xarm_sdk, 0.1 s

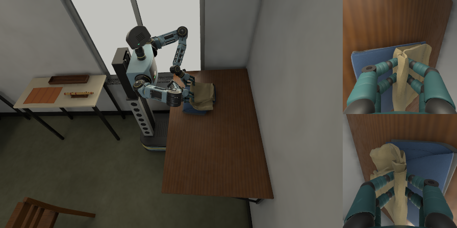R 402 -105 86, 62 -1 -79, -79 1 -62, 7, tips 19 -13 129, 19 10 129, -19 11 129, -19 -12 130. L 405 74 86, 61 0 -79, 79 0 61, 5, tips 18 13 130, 19 -8 128, -19 -9 128, -19 13 130. Base. Camera 487 -1120 1326, -16 57 -81, 99 9 -13
right.set_servo_cartesian([402.2, -104.9, 86.5, -141.9, 0.1, -90.7])
right.set_gripper_position(57)
right.move_thumb(19.1, -13.4, 129.1)
right.move_index(18.6, 10.2, 128.6)
right.move_middle(-18.6, 10.8, 128.7)
right.move_ring(-18.6, -11.8, 129.6)
left.set_servo_cartesian([404.6, 73.9, 85.7, 142.2, 0.0, 89.7])
left.set_gripper_position(40)
left.move_thumb(18.4, 13.5, 129.5)
left.move_index(18.6, -8.0, 127.5)
left.move_middle(-18.6, -8.7, 127.9)
left.move_ring(-18.6, 13.0, 129.9)
base.move(0.0, 0.0, 0.0)

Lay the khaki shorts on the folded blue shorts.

right.set_servo_cartesian([391.2, -105.1, 68.1, -141.9, 0.2, -90.7])
right.set_gripper_position(0)
right.move_thumb(19.0, 6.0, 119.4)
right.move_index(18.6, -17.3, 111.7)
right.move_middle(-18.6, -17.8, 111.0)
right.move_ring(-18.6, 17.6, 111.2)
left.set_servo_cartesian([392.6, 74.6, 67.3, 142.2, 0.0, 89.7])
left.set_gripper_position(0)
left.move_thumb(18.4, -6.6, 119.1)
left.move_index(18.6, 17.4, 111.1)
left.move_middle(-18.6, 16.6, 111.9)
left.move_ring(-18.6, -18.1, 110.9)
base.move(-0.1, 0.1, 0.0)
